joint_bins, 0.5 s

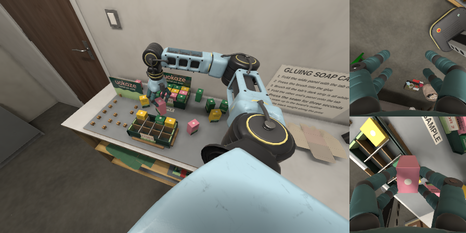R joints 89 66 -84 103 -90 95 -43, 470 -320 209, 0 -1 -100, -19 -98 0, 34, tips 19 -24 131, 19 26 131, -19 25 131, -19 -25 131. L joints 96 85 -87 112 -85 98 -103, 403 390 240, 0 -1 -100, -65 -76 1, 58, tips 18 37 131, 19 -37 131, -19 -37 131, -19 37 131. Torso joints 717. Base. Head -46 50. Camera 107 -55 613, 44 -46 -77, -72 -70 0

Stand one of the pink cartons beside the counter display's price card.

130 118 125 162 130 127 103 44 128 128 128 128 128 128 128 128 128 128 128 128 128 128 128 128 128 127 128 134 128 128 128 128 128 128 128 128 128 128 128 128 129 128 128 128 128 128
